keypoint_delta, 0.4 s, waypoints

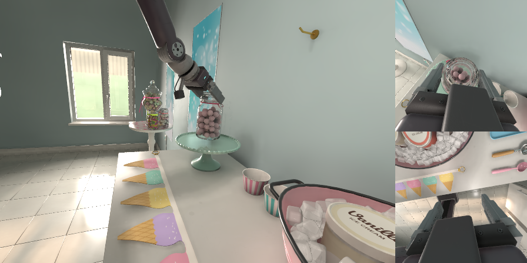R 94 -14 -84, 0 100 0, 35 0 -94, 94. L 55 40 671, 62 59 52, 64 0 -76, 81. Camera 314, 2 25 97, 100 -7 0

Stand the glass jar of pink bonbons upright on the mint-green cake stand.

R500500498 L499525506495498511506498494
